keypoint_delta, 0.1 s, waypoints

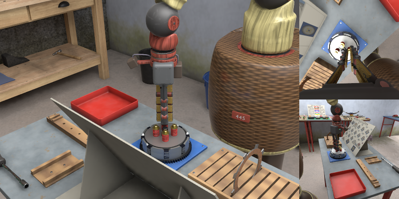R 24 524 837, 0 100 1, 6 -1 100, 6. Camera 620, -2 49 87, 100 3 0

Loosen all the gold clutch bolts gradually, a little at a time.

R500501500501499490499499510
